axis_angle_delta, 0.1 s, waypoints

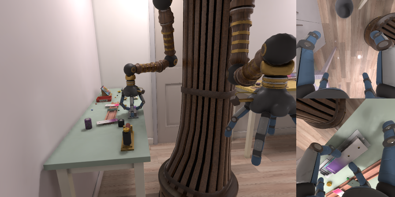R 306 -349 33, 0 0 -100, 73 -69 0, 39, tips 0 -31 162, 136 0 165, 0 27 163, -137 0 165. L 492 466 147, 0 0 -100, 0 -100 0, 195, tips 0 110 179, 110 0 179, 0 -110 179, -110 0 179. Base. Camera 1095 537 445, -70 -65 -27, -67 74 -4

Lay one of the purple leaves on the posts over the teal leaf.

right position: 0.0 0.2 -0.1; rotation: -0.02 0.01 1.00 0.3; gripper: 3.5; thumb: 0.0 0.1 -0.1; index: 0.1 0.0 0.0; middle: 0.0 -0.2 -0.1; ring: -0.1 0.0 -0.1
left position: 0.0 0.0 0.0; rotation: 0.16 -0.99 0.05 0.1
base: 0.0 0.0 0.0
